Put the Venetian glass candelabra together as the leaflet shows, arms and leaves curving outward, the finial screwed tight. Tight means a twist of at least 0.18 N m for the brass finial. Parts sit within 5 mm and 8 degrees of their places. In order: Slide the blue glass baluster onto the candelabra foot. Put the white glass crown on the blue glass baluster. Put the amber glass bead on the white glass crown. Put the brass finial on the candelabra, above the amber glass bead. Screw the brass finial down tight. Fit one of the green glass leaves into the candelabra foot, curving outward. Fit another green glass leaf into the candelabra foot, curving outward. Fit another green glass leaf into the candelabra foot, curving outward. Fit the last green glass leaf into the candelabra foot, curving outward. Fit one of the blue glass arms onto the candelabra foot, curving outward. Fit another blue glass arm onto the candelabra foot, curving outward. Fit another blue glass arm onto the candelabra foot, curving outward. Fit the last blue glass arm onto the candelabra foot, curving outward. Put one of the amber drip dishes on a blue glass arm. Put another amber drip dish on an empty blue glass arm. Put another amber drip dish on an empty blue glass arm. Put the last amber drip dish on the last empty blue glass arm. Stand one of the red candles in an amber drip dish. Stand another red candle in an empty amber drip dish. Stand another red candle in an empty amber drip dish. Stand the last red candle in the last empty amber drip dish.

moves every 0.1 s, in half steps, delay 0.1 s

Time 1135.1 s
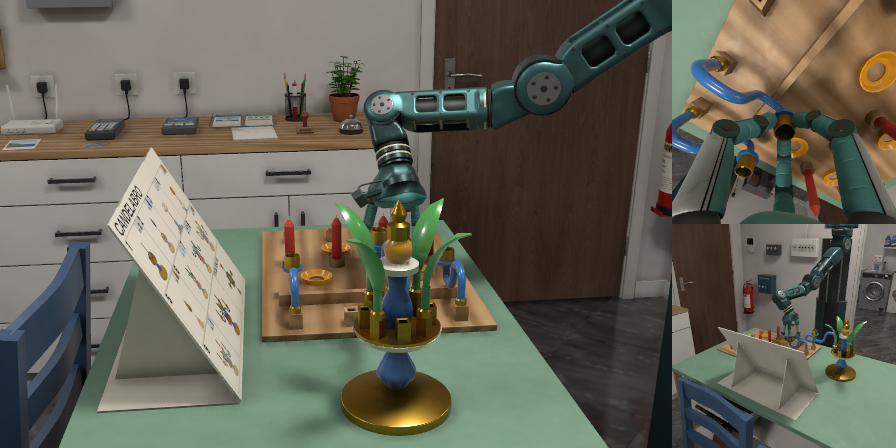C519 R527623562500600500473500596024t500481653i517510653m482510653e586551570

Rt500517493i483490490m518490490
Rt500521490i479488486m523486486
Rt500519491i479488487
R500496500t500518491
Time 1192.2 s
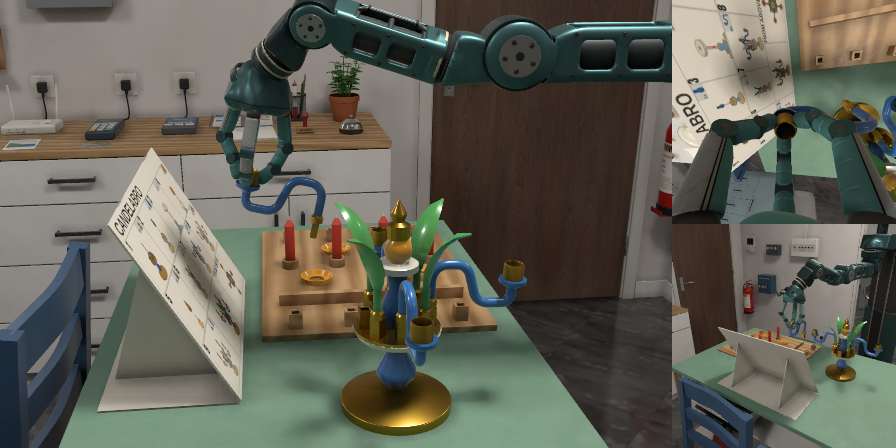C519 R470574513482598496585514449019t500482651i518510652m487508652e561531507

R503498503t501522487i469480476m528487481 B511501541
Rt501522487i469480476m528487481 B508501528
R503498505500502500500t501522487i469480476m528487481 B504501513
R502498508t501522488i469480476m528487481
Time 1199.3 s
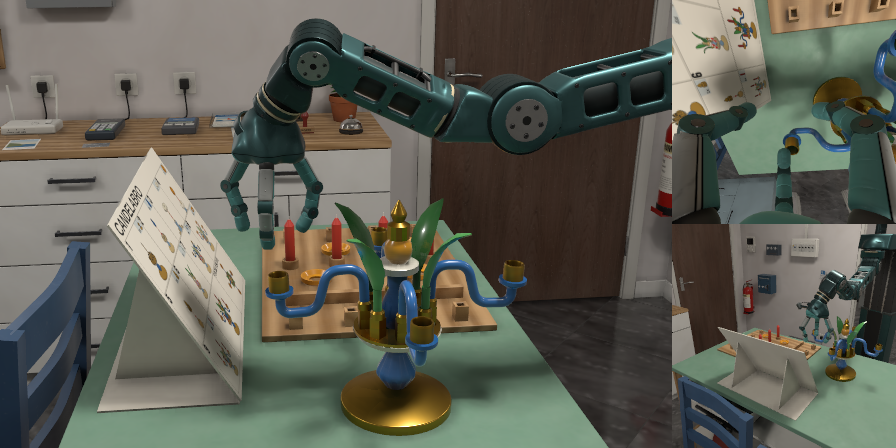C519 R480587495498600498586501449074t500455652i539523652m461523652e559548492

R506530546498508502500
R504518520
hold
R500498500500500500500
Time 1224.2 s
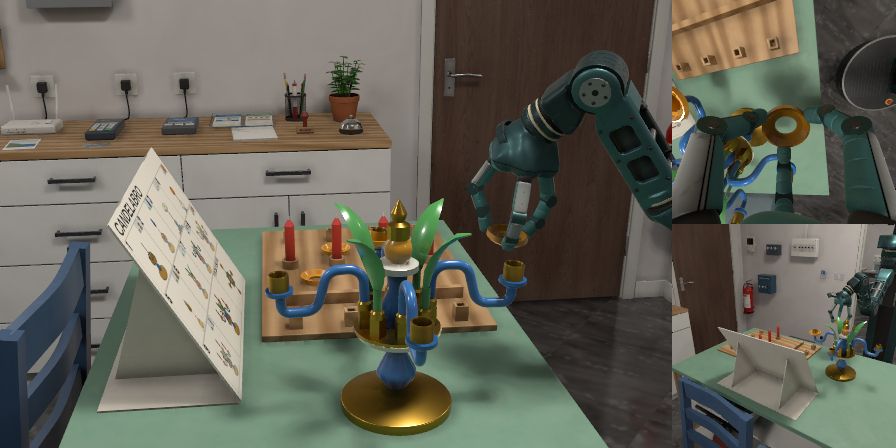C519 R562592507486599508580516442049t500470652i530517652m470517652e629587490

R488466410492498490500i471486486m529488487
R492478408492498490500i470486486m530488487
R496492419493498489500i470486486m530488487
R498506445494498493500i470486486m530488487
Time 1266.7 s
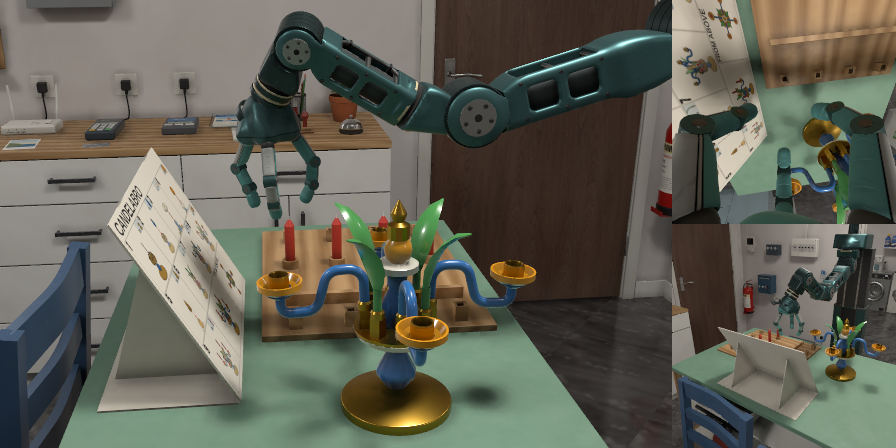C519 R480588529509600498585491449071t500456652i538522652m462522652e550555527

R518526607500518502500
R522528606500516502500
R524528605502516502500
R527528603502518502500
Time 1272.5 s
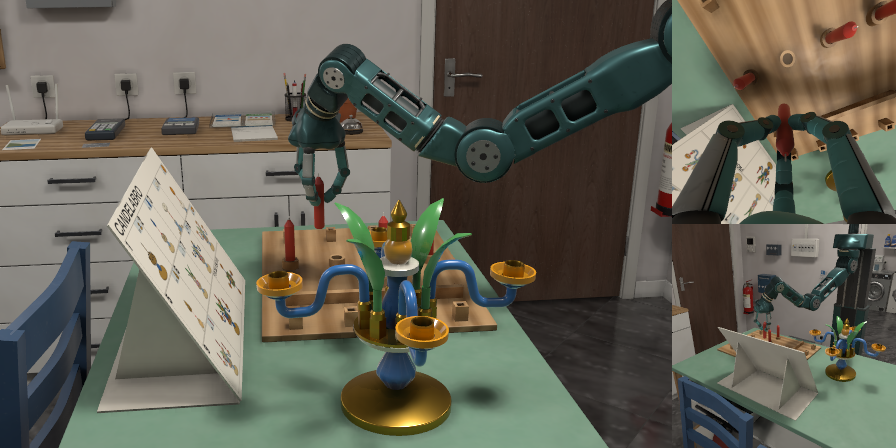C519 R493600578501600502567501426012t500487652i513507652m487508652e561574551

R479444404500484500500
R482444403500486500500
R486446403502486500500
R490450400502486500500
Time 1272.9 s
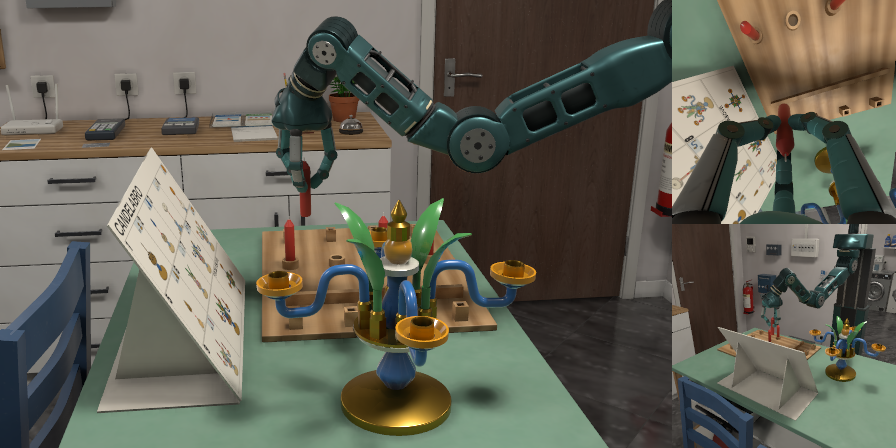C519 R488588558501600503575501434012t500487652i513507652m487508652e555567541

R496452398500484500500
R500452398500484498500
R504454399500484498500
R508456398500484500500
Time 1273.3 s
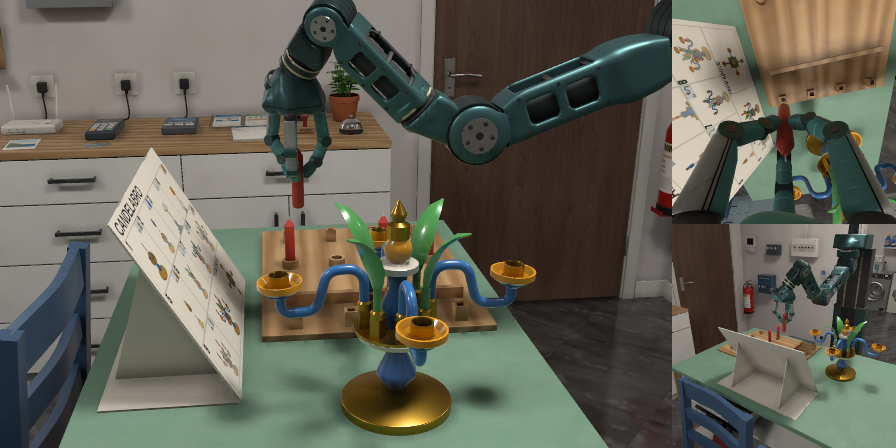C519 R487578538501600504582501443012t500487652i513507652m487508652e552561529

R514458397500484500500
R518458396500486500500
R522460397500486500500
R526464396498484498500
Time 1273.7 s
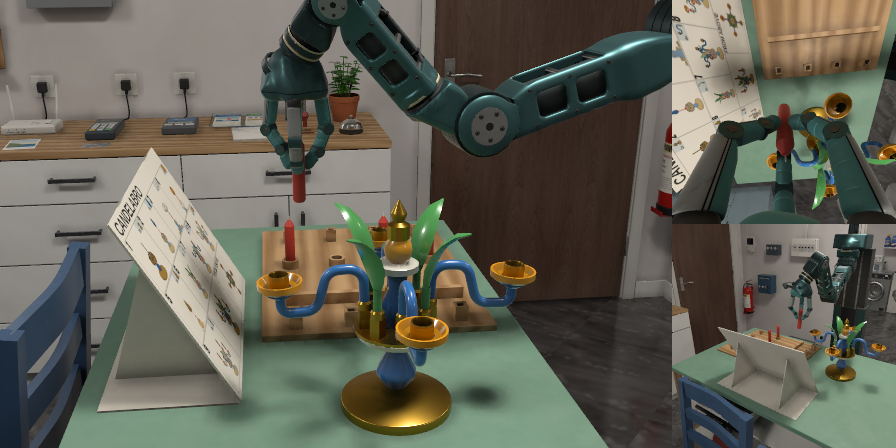C519 R489569516501600504588502452012t500487652i513507652m487508652e552555517

R528466397498484498500
R533468398500484498500
R539472399500486500500
R543474400500484500500
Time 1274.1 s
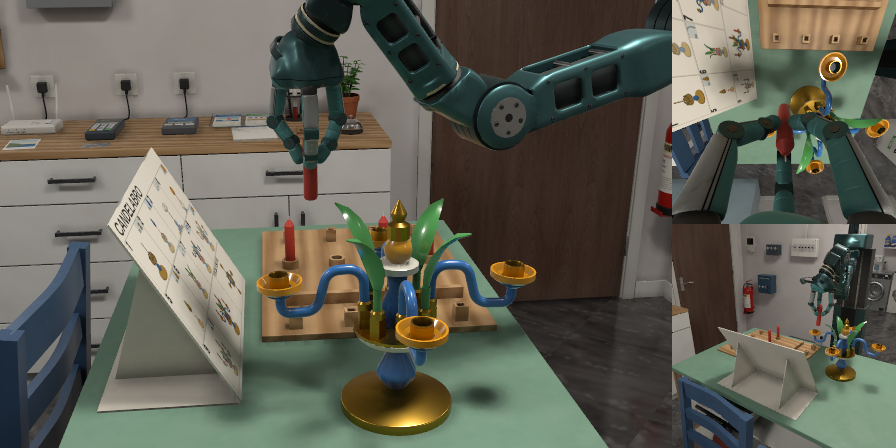C519 R495562495501600504592501462012t500487652i513507652m487508652e555550504

R548478401498484500500
R550482401498484500500
R554488402500486498500
R556494403500484498500
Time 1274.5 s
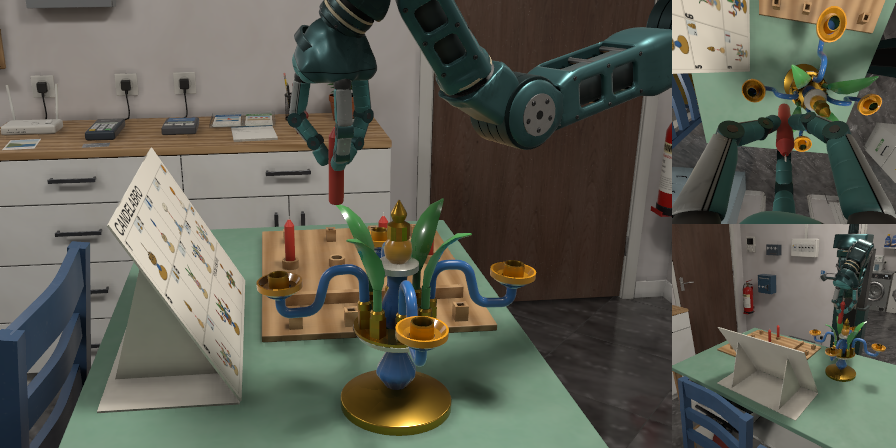C519 R504557474500600504596501473012t500487652i513507652m487508652e560547492

R559504407500484500500
R561516408500484500500
R558532413500486500500
R556548420498486500500
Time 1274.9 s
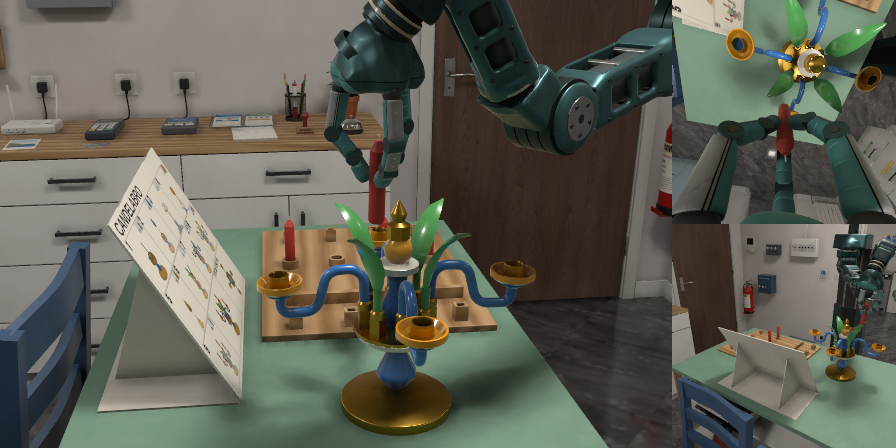C519 R516558455500600504599501483012t500487652i513507652m487508652e568547481

R547564436500490500500
R533572456500492500500
R519566473
R510548488
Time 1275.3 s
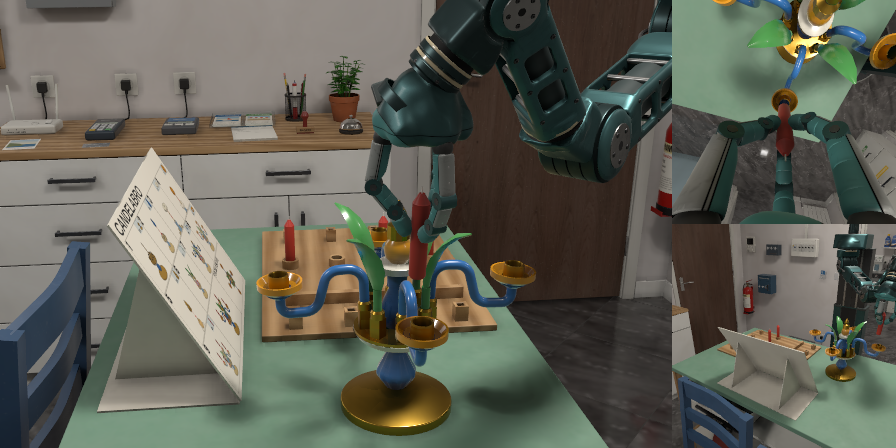C519 R525570441499600504600501491012t500487652i513507652m487508652e577555475

R503526495
R502510500
hold
Ri471484477m530481475
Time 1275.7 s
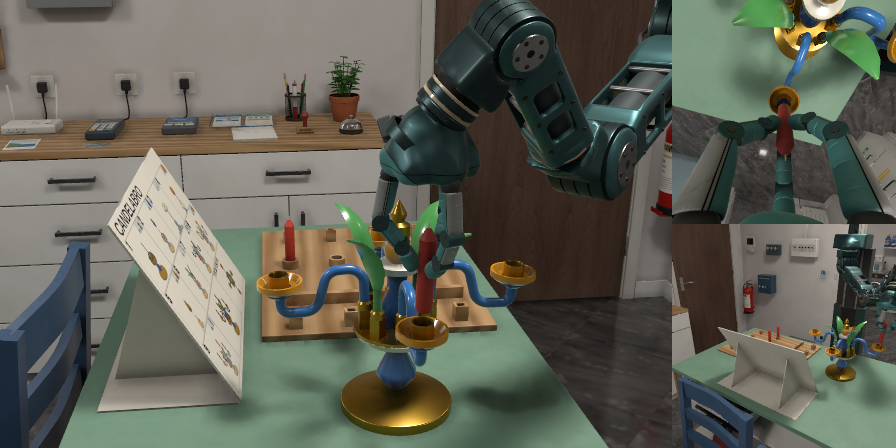C519 R527577439499600504600501492012t500487652i513507652m487508652e579559475

Rt499523486i471485477m530481475
Rt499523486i471485477m530481475
Rt499523486i471485478m530481476
Rt499523486i471485478m530481476
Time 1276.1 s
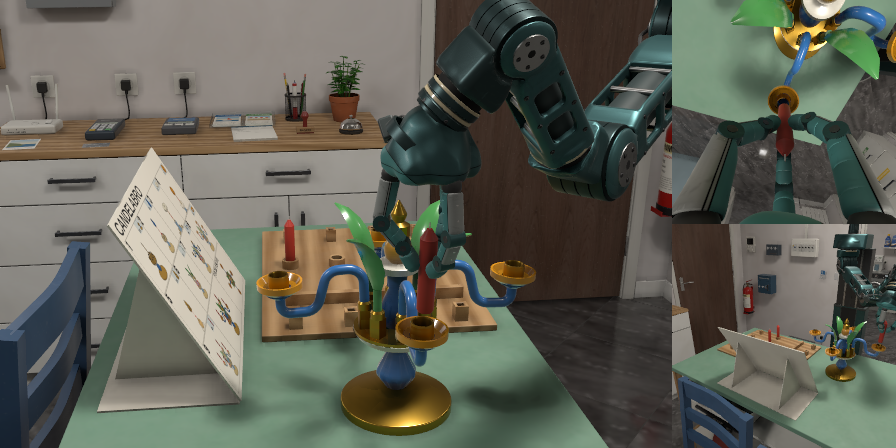C519 R527577439499600504600501492012t500487652i513507652m487508652e579559475

Rt499523486i471485478m530481476
R498500500t499523486i471485478m530481475
R495502503497500497500t499523486i471485478m530481475
R493506504t499523486i471485478m530481475
R495512503t499523486i471485478m530481475
R498516502t499523486i471485478m530481476
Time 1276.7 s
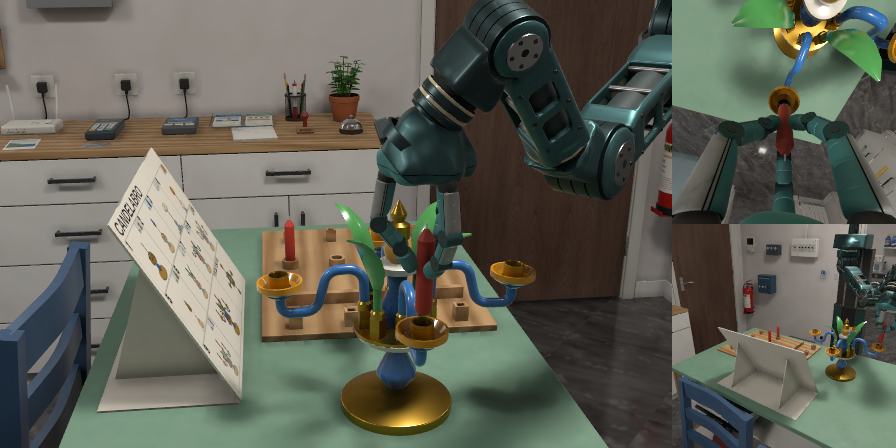C519 R526577440501600503600499492012t500487652i513507652m487508652e578559476

R500516502t499523486i471485478m530481475
R500516500t499523486i471485478m530481475
R500518500t499523486i471485478m530481475
R500518502t499523486i471485478m530481475
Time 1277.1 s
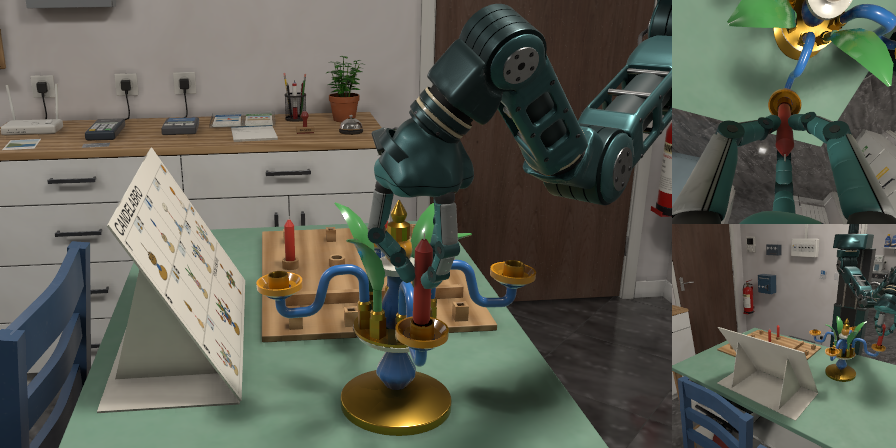C519 R526581440501600503600499492012t500487652i513507652m487508652e579561477

R500516500502498500500t499523486i471485478m530481476
R500512498504500501500t499523486i471485478m530481476
R502508498508500500500t499523486i471485478m530481476
R502504498509500502500t499523486i471485478m530481476
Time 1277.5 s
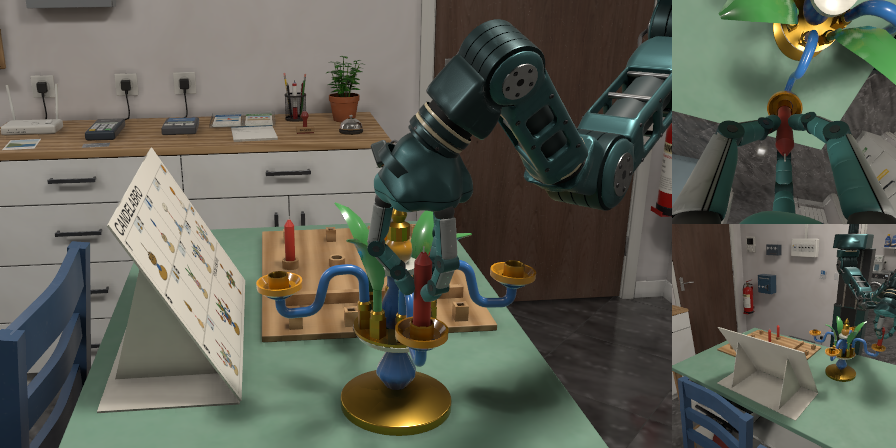C519 R526584440501600504600499492012t500487652i513507652m487508652e579563477

R501502496509500502500t499523486i471485478m530481476
R502502498506500501500t499523486i471485478m530481476
R500502500t499523486i471485478m530481476
R500504500502500500500t499523486i471485478m530481476
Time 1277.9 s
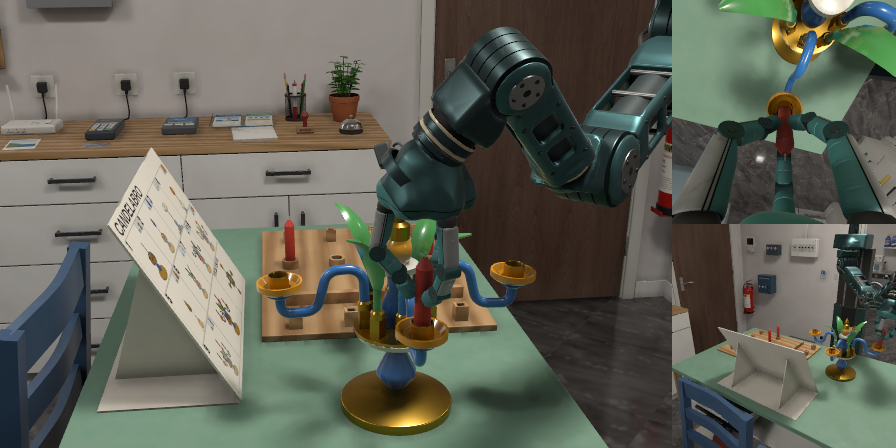C519 R526585439500600510600501492012t500487652i513507652m487508652e580561475

Rt499523486i471485478m530481476
Rt499523486i471485478m530481476
Rt499523486i471485478m530481476
Rt499523486i471485478m530481476
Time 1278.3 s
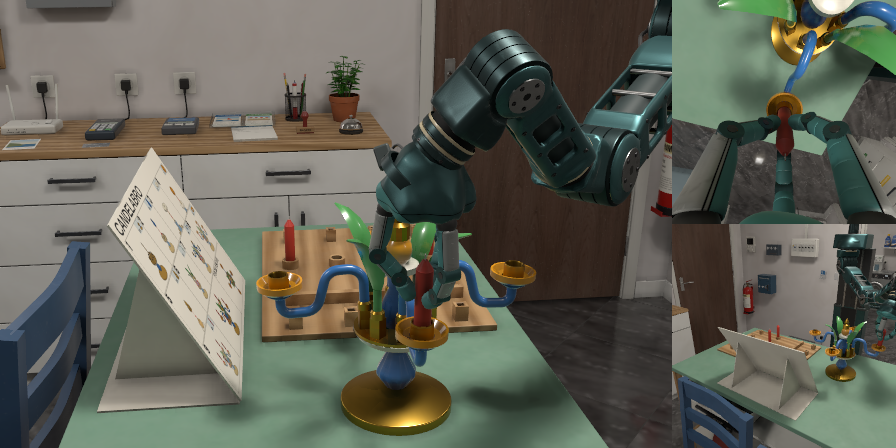C519 R526585439500599511600500492012t500487652i513507652m487508652e580561475

Rt500512494i484492491m516489490
R498500502500498500500t500500501i499500500m501500500
Rt500499500i501500500m499500500
R500500500500500500500t500499500i501501500m499501500
Rt500498499i501501499m499501499
Rt500498499i502501499m498501499
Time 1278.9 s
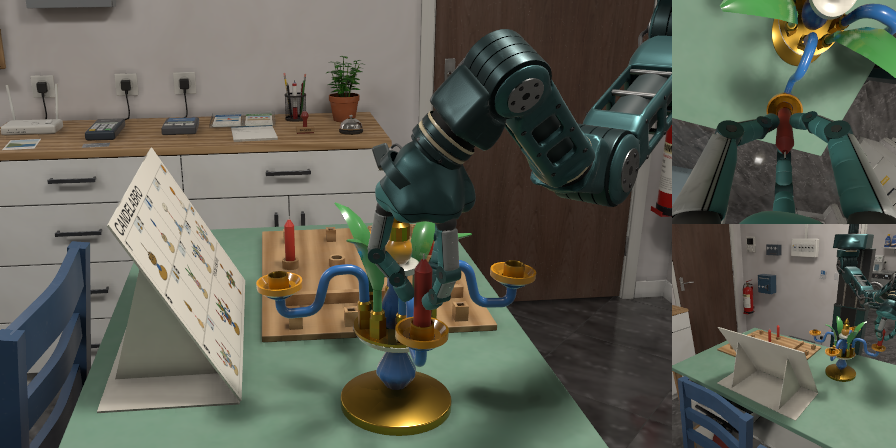C519 R526585439500599511600500493017t500484653i515509653m485509653e580561475

Rt500491499i507504499m493504499
Rt500488500i510506500m491505500
R500486502i508504501
R500462502t500495501
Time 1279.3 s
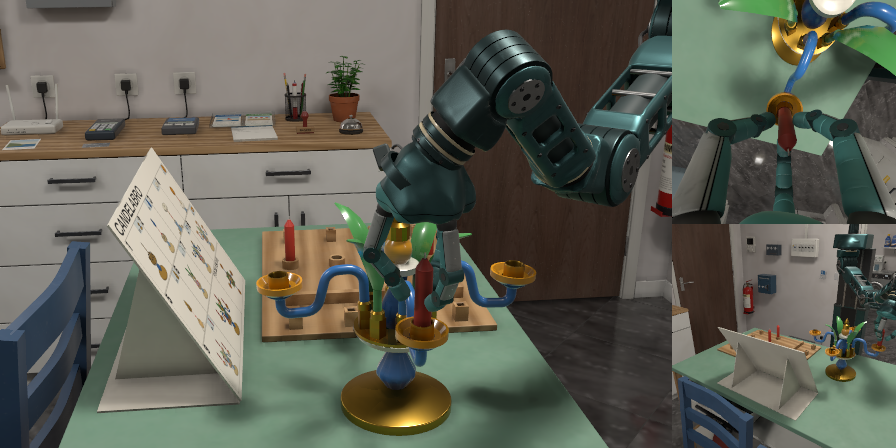C519 R526585439500599511600500492030t500477652i520512651m480512652e580561475

R497438503
R495428505500502500500
R482428522500504500500
R464434549498508498500
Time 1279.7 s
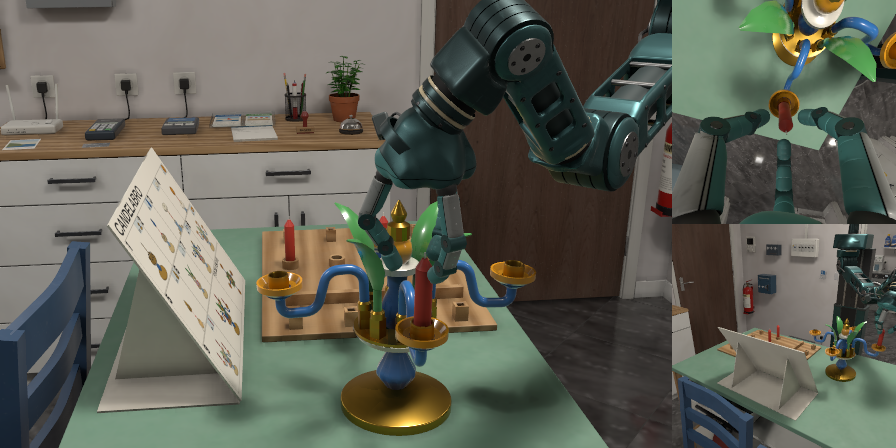C519 R525575440500599510600501492040t500472653i524514652m475514652e578554474

R447446575495512497500
R439464592495514497500
R438480598496514499500
R441494601498514498500
